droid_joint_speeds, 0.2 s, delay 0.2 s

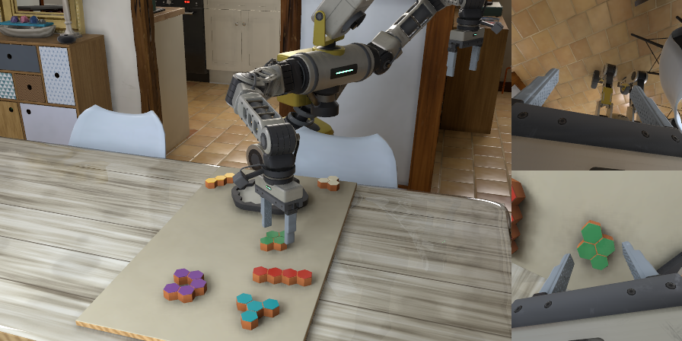R joints 106 58 -121 41 -71 85 76, 484 -580 50, 0 0 -100, -100 9 0, 75. L joints -15 132 39 108 134 -92 39, 352 265 249, 0 0 -100, 0 -100 0, 110. Torso joints 235. Base. Camera 1271 -1246 645, -72 56 -40, 61 79 -1

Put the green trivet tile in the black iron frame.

[-0.04, 0.00, 0.01, 0.00, 0.01, -0.03, 0.00, 0.32, 0.00, 0.00, 0.00, 0.00, 0.00, 0.00, 0.00, 0.00, 0.000, 0.000, 0.000, 0.00]
